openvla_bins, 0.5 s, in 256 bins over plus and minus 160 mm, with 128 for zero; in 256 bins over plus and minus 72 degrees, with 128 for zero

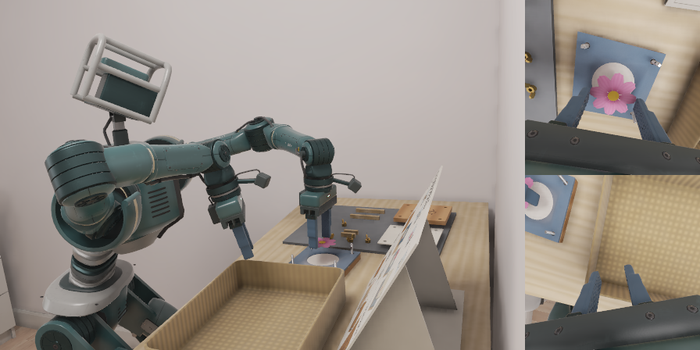R -32 154 1023, 34 92 22, 3 22 -97, 36. L 137 150 1170, 5 97 24, -50 23 -83, 66. Base. Camera 493, -9 -97 -22

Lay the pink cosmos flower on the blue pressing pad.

128 128 128 128 128 128 83 129 136 130 128 128 127 152 128 128 128
